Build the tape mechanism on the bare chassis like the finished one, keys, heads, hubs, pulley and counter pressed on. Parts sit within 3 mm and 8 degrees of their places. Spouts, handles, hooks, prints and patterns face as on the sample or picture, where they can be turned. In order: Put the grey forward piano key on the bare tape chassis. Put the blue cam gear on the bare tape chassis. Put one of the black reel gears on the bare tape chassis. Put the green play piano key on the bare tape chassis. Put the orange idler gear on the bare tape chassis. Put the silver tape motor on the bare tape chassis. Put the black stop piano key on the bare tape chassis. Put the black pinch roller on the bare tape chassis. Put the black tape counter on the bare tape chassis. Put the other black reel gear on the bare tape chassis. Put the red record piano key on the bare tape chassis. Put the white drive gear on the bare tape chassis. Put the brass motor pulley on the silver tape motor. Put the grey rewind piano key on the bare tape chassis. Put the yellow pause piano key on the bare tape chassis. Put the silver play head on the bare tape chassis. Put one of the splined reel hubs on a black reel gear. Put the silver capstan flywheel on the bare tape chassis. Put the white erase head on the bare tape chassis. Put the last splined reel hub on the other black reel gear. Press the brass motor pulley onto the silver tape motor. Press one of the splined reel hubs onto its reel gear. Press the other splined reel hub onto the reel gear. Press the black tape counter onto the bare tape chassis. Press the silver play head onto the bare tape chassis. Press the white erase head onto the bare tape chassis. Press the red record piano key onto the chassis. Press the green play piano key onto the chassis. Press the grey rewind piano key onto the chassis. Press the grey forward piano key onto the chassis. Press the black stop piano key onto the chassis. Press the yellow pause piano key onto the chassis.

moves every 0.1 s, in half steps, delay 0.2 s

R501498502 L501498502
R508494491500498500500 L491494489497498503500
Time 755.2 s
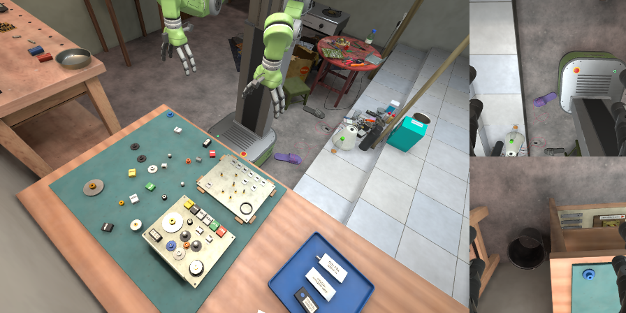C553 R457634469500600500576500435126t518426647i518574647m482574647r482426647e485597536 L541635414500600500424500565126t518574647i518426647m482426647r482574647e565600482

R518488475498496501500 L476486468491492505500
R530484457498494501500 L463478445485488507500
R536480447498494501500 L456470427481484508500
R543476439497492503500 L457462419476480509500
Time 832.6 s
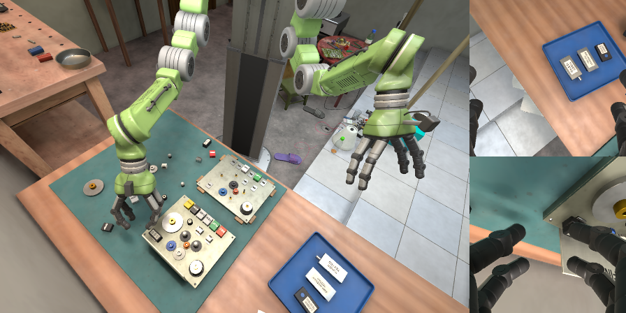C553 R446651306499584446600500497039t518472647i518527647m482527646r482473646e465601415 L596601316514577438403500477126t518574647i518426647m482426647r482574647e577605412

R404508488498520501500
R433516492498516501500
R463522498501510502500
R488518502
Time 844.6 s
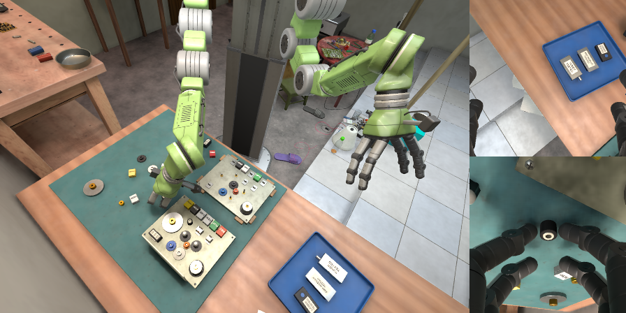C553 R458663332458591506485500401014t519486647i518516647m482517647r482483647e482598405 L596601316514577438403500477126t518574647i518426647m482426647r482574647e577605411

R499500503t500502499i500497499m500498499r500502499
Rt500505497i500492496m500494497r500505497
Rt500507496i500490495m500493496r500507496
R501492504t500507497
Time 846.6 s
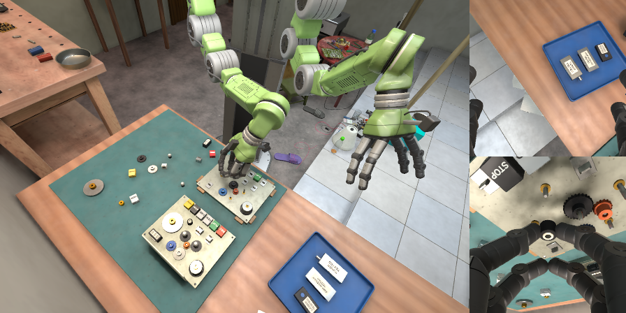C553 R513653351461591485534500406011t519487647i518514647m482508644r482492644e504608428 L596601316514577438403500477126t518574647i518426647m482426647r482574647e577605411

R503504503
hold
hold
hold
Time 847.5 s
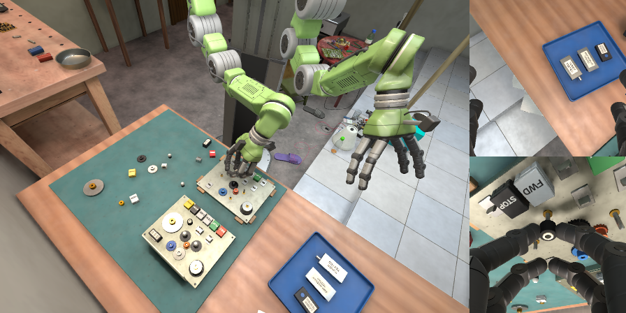C553 R516655352460591485536500407011t519487647i518514647m482508644r482491645e505609429 L596601316514577438403500477126t518574647i518426647m482426647r482574647e577605411

R499510503
R499510503
R499508503
R499506503
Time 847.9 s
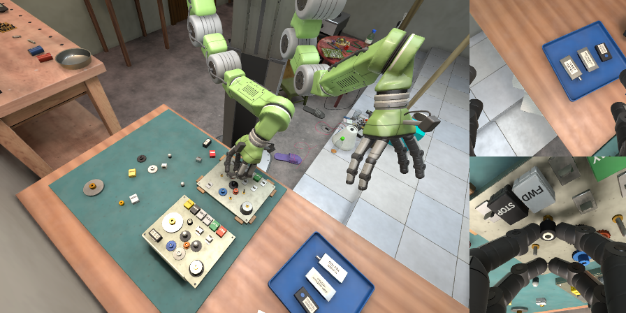C553 R515658352460591485536501407011t519487647i518514647m482508644r482491645e504610429 L596601316514577438403500477126t518574647i518426647m482426647r482574647e577605411

hold
hold
R499500503
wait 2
Rt500503499i500495498
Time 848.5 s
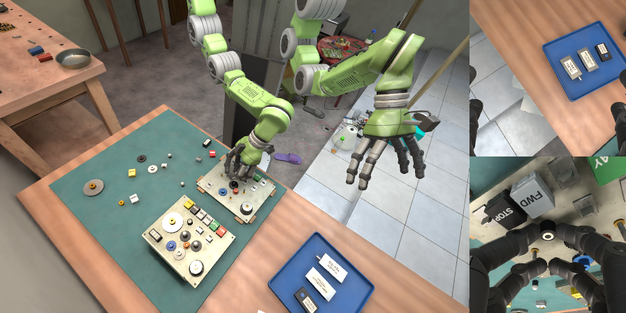C553 R515659352460591485536500407011t519487647i518514647m482508644r482491645e504611429 L596601316514577438403500477126t518574647i518426647m482426647r482574647e577605411

Rt500501500i500498500
Rt500499500i500501500r500499500
Rt500499500m500502500r500498500
Rt500498500i500502500m500503500r500497500
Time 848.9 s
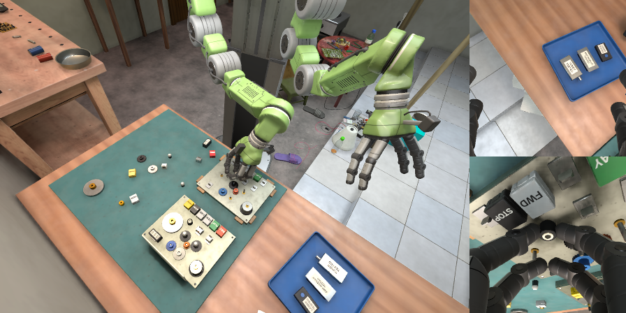C553 R515659352461591485536500407014t519486647i518515647m482508645r482491645e504611429 L596601316514577438403500477126t518574647i518426647m482426647r482574647e577605411

Rt500498500i500503500m500504500r500497500
Rt500495500i500505500m500506501r500494501
Ri500503499m500507501r500493501
Rm500506501r500494501
Rm500505502r500496501
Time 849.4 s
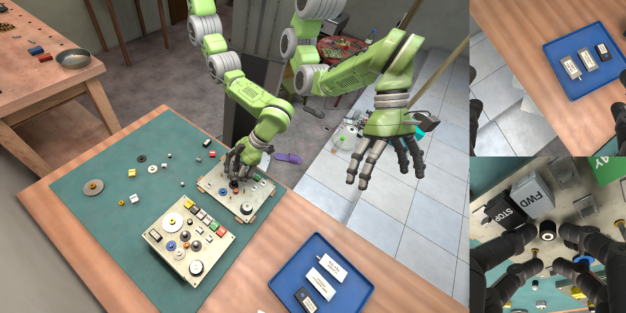C553 R515659352460591485536500407022t519481647i518519647m482514645r482485646e504611429 L596601316514577438403500477126t518574647i518426647m482426647r482574647e577605411

R499496503m500503501
R499484503t500500499
R496472508500498500500r500499500
R482474526500488500500
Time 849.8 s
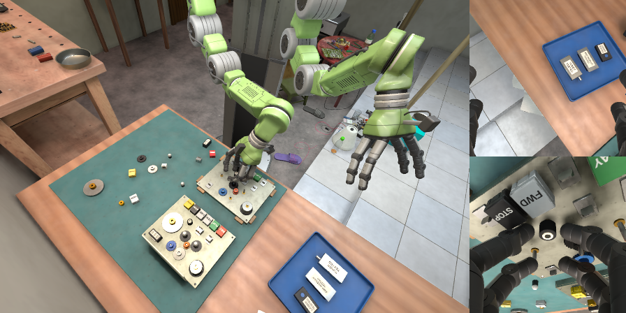C553 R515658352460591485536501407023t519481647i518519646m482519646r482482647e504610429 L596601316514577438403500477126t518574647i518426647m482426647r482574647e577605411

R462482548500476500500
R448492563500468500500
R445496567500466500500
R446498568500466500500
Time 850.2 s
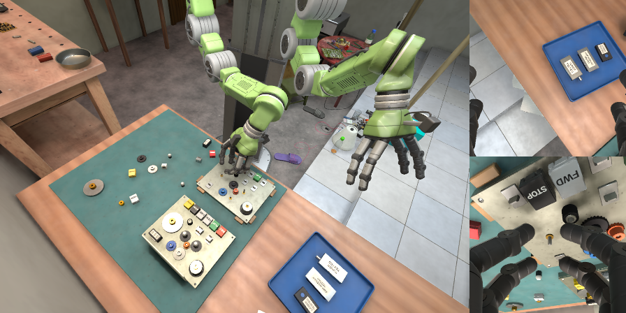C553 R509654359464591479549500413023t519481646i518520646m482519646r482481646e498616439 L596601316514577438403500477126t518574647i518426647m482426647r482574647e577605411

R448498568501466502500
R448500568501466502500
R448500568501466502500
R447500566501466502500
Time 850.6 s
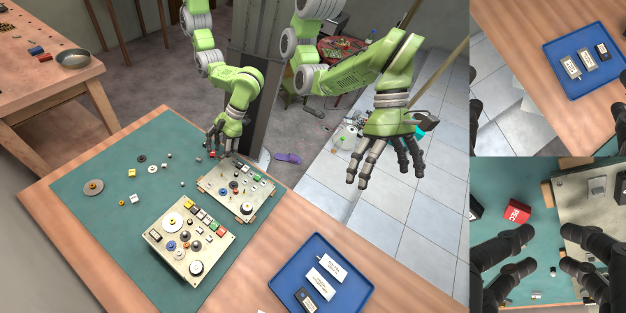C553 R499654373470591471569500428023t519481646i518520646m482519646r482481646e488623457 L596601316514577438403500477126t518574647i518426647m482426647r482574647e577605411

R451500560500470500500
R467508544500480500500
R482512526501488502500
R493512511
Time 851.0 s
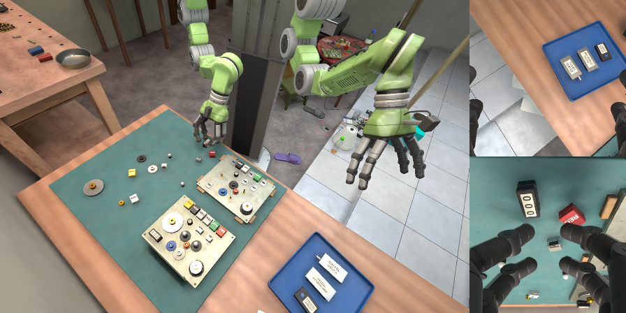C553 R490654384477591465582499443023t519481646i518520646m482519646r482481646e481627473 L596601316514577438403500477126t518574647i518426647m482426647r482574647e577605411

hold
hold
hold
R499506504t500498500i500502500m500503500r500498500
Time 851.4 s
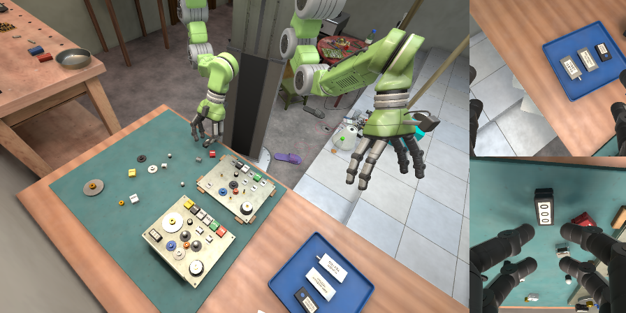C553 R489656385477591465584500445023t519481646i518520646m482519646r482481646e480628475 L596601316514577438403500477126t518574647i518426647m482426647r482574647e577605411

R500516506499498498500
R501522508m500502500r500498500
R499522509
R499518504
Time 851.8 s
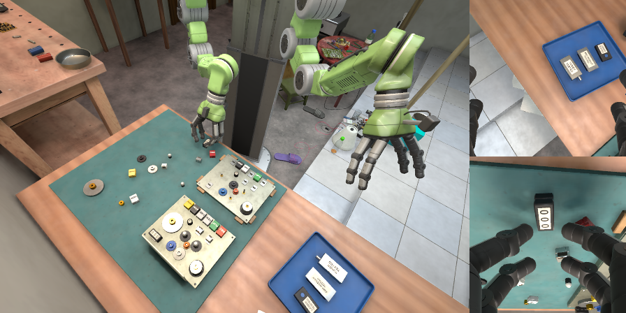C553 R489658386478591464584500446026t519479646i518521646m482521646r482479646e479628476 L596601316515577438403500477126t518574647i518426647m482426647r482574647e577605411

R501514502
R501508502
hold
Re502508495
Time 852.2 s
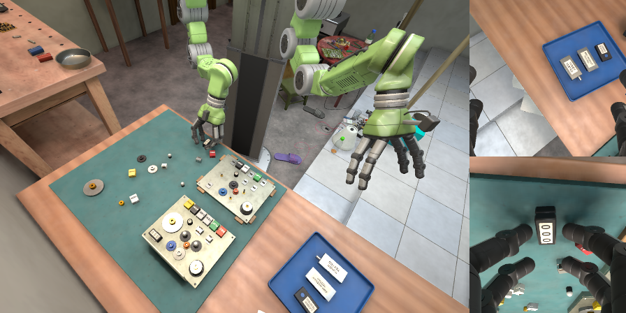C553 R489662386477591464584500446026t519479646i518521646m482521647r482479647e479629478 L596601316515577438403500477126t518574647i518426647m482426647r482574647e577605411

R499498503
hold
Rt500502500i500498500m500497500r500503500
Rt500504500i500496500m500495500r500505500
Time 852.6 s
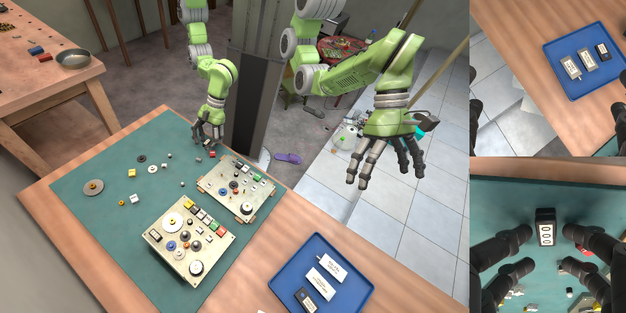C553 R489662386477591464584500446026t519479646i518521646m482521646r482479647e479629478 L596601316515577438403500477126t518574647i518426647m482426647r482574647e577605411

Ri500496500
Rt500504500i500496500m500495500r500505500
Rt500504500i500496500m500495500r500505500
Rt500504500i500496500m500495500r500505500
Rt500499500i500501500m500495500r500505500
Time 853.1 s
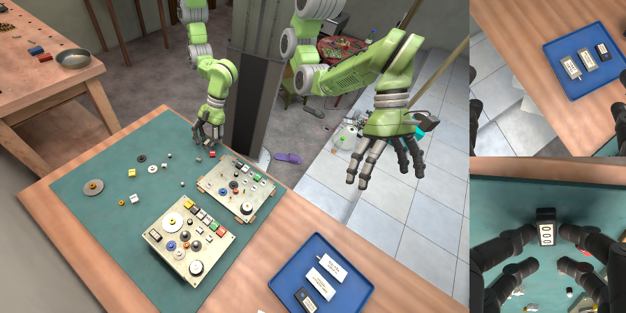C553 R489662386477591464584500446017t519484646i518517646m482516647r482484647e479629478 L596601316515577438403500477126t518574647i518426647m482426647r482574647e577605411

Rt500508496i500486494m500487494r500513494
Rt500519491i500472486m500475486r500525486
Rt500527486i500463478m500468478r500532478
R500496500500498500500t500526486m500472481r500528481
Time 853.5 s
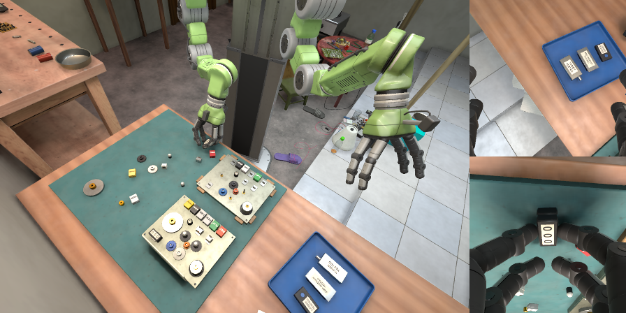C553 R489662386478591464584500446013t519485646i518515646m482506644r482494644e479629478 L596601316515577438403500477126t518574647i518426647m482426647r482574647e577605411

R501482496500488500500t500526486i500464478m500472481r500528481
R502468487500476500500
R505466466500460500500
R508472446500448500500
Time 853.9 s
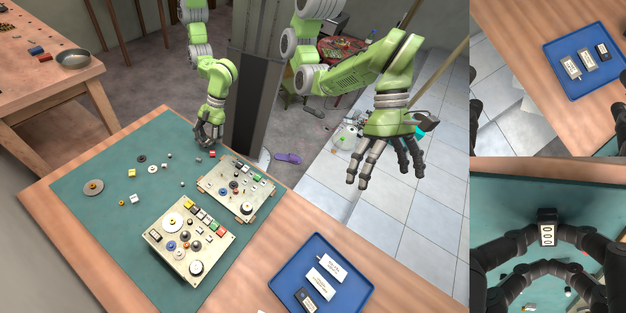C553 R490660385480591463587500451011t519487645i518514645m482505643r482495643e479629477 L596601316515577438403500477126t518574647i518426647m482426647r482574647e577605411

R510480435500440500500
R512484432500440500500
R512490432498440501500
R512492434498440501500
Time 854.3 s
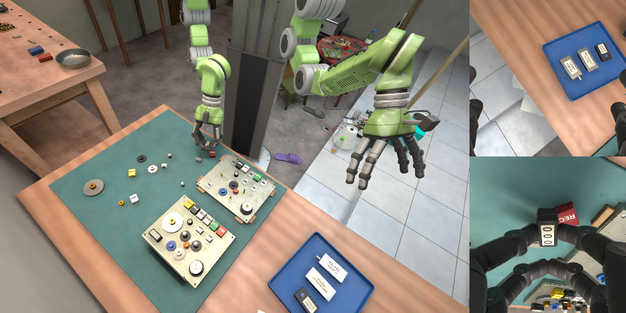C553 R492655374494591459599500486011t519487645i518514645m482505643r482495643e481629467 L596601316515577438403500477126t518574647i518426647m482426647r482574647e577605411

R510494435498438501500
R510494435499438498500
R510496435499440498500
R510496435498440501500
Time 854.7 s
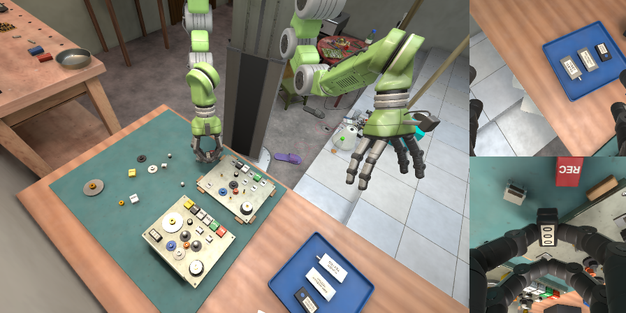C553 R495653359512591460596500529011t519487645i518514645m482505643r482495643e481627453 L596601316515577438403500477126t518574647i518426647m482426647r482574647e577605411

R510494435498440501500
R510496439500442500500
R505502456499456498500
R504508475497474499500
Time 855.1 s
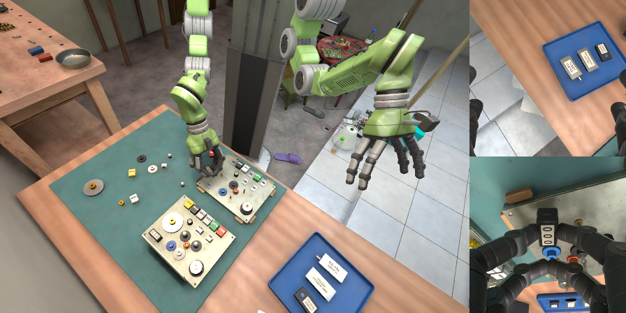C553 R498653346528591469575500566011t519487645i518514645m482505643r482495643e480621436 L596601316515577438403500477126t518574647i518426647m482426647r482574647e577605411

R502508493498488501500
hold
hold
R499498503
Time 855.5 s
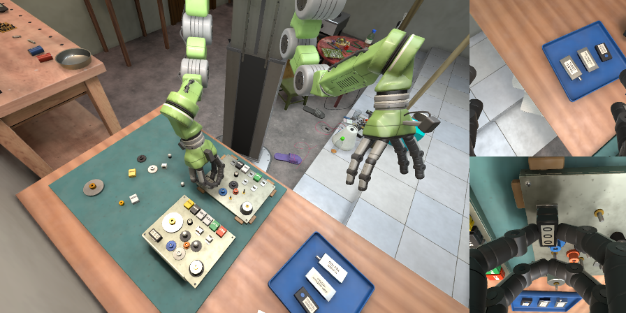C553 R499654340533591474562500578011t519487645i518514645m482505643r482495643e479619431 L596601316515577438403500477126t518574647i518426647m482426647r482574647e577605411

hold
hold
R498500501
hold
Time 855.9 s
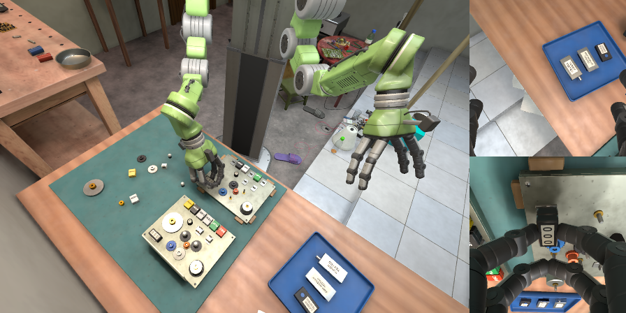C553 R499654340533591474562500578011t519487645i518514645m482505643r482495643e479619431 L596601316514577438403500477126t518574647i518426647m482426647r482574647e577605411

hold
hold
R497502503
R495506504497502499500
R497508503
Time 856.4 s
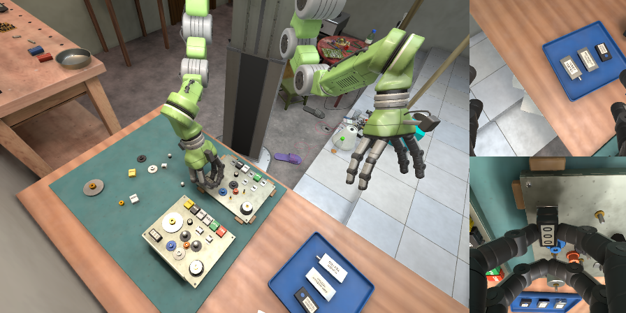C553 R499655340533591474562500578011t519487645i518514645m482505643r482495643e479619431 L596601316514577438403500477126t518574647i518426647m482426647r482574647e577605411

R499508503
R499514504
R499518504
R499516503
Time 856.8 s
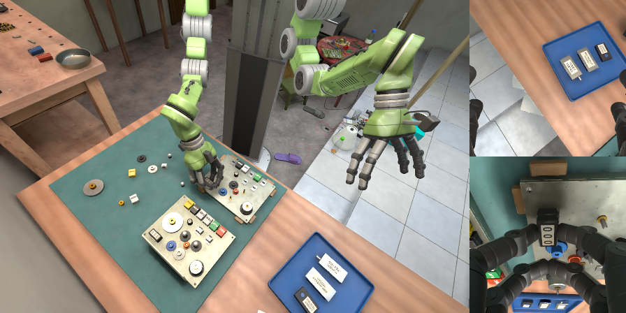C553 R498657341533590473563500578011t519487645i518514645m482505643r482495643e479620432 L596601316514577438403500477126t518574647i518426647m482426647r482574647e577605411

hold
hold
hold
Rt500519490i500471485m500478487r500522487
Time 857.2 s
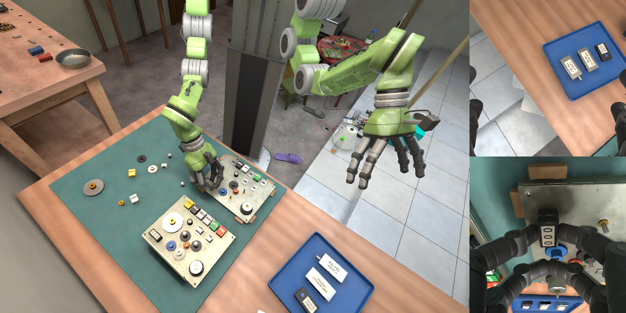C553 R499658340533590472563501578011t518487645i518515645m482505643r482495643e479620432 L596601316514577438403500477126t518574647i518426647m482426647r482574647e577605411

Rt500507497i500489496m500492496r500508496
Rt500499500i500500501m500501500r500499500
Rt500499500i500501500
Rt500498500i500501500m500501500r500499500
R499502503500500500500t500498500i500501500m500502500r500498500
R499498504t500497500i500503500m500503500r500497500
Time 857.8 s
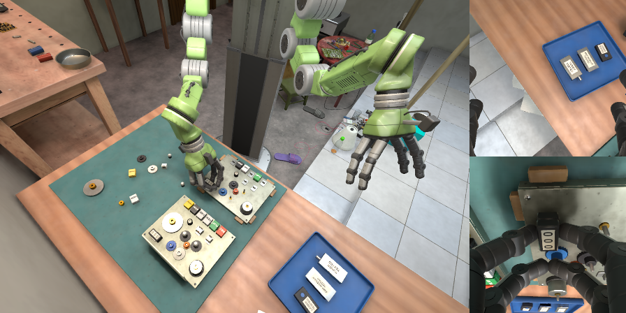C553 R498659340533591473563500578016t518485645i518517646m482507643r482493643e479621432 L596601316514577438403500477126t518574647i518426647m482426647r482574647e577605411

hold
Rt500499500m500504500r500496500
Rt500499501i500501500m500507502r500493502
R498496501t500498501m500508502r500492502
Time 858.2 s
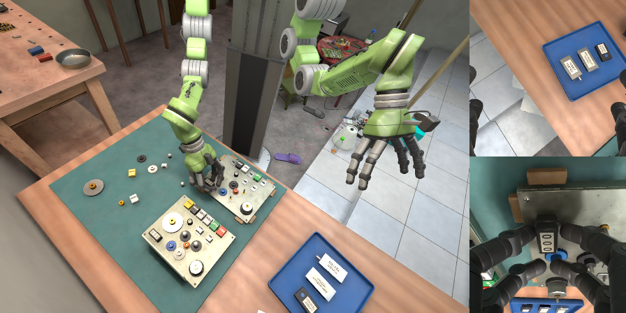C553 R498659341533591473563500578021t518482645i518520646m482510643r482490643e479621433 L596601316514577438403500477126t518574647i518426647m482426647r482574647e577605411

R498482501m500507503r500493503
R491468505m500505502r500495502
R462472518
R431486533
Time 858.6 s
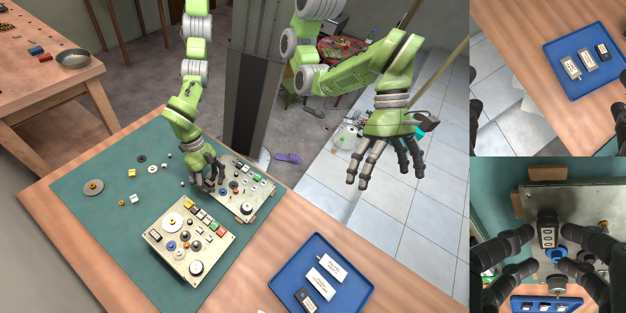C553 R498656341533591473563500578023t518481646i518520646m482518646r482482646e479620432 L596601316514577438403500477126t518574647i518426647m482426647r482574647e577605411

R409496541
R401498544
R399500543
R400500542
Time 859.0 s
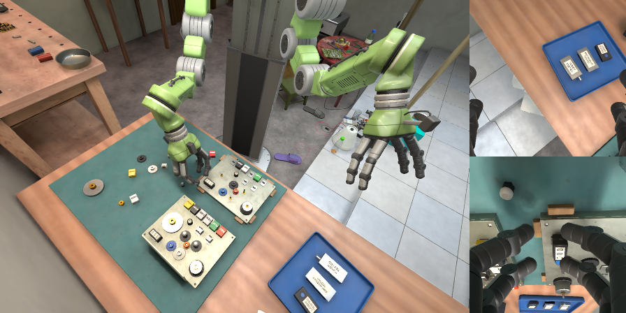C553 R481654348533590473563500577024t518480646i518520646m482520647r482480647e473621438 L596601316514577438403500477126t518574647i518426647m482426647r482574647e577605411

R400500542
R401498544
R399500545
R401500544
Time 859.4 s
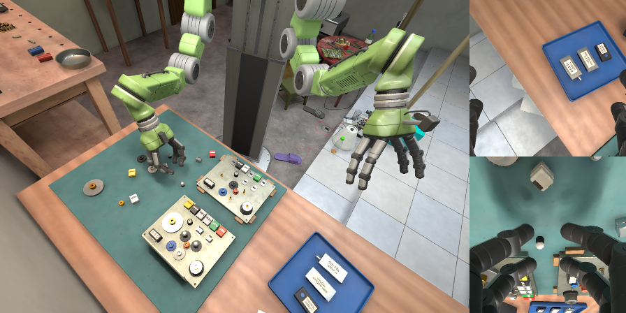C553 R461654356533590473563500578024t518480646i518520646m482520647r482480647e466622442 L596601316514577438403500477126t518574647i518426647m482426647r482574647e577605411

R405500543
R414500538501498502500
R439508526
R467514516
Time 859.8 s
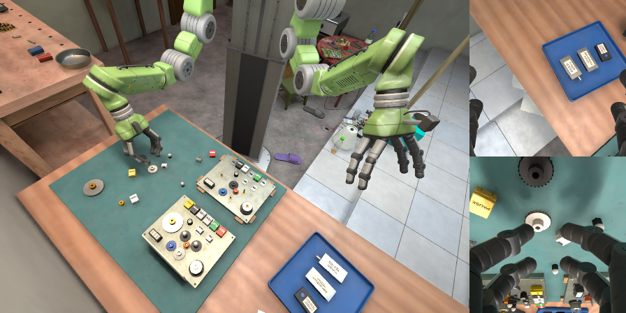C553 R441654365533590473563500578024t518480646i518520646m482520647r482480647e459620444 L596601316514577438403500477126t518574647i518426647m482426647r482574647e577605411

R488512509
hold
hold
R501498502
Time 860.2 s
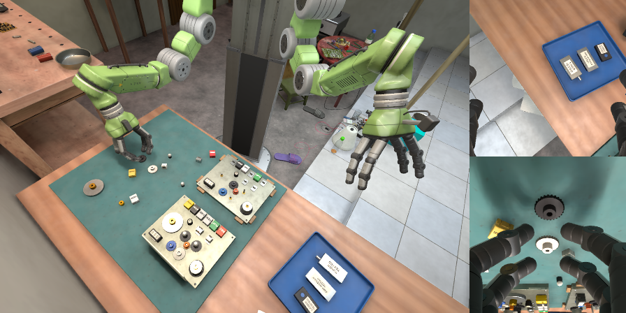C553 R437657367533591473562500578024t518480646i518520646m482520647r482480647e458621445 L596601316515577438403500477126t518574647i518426647m482426647r482574647e577605411

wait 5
R503506503
R504514505
R502520506
R499522504500502500500
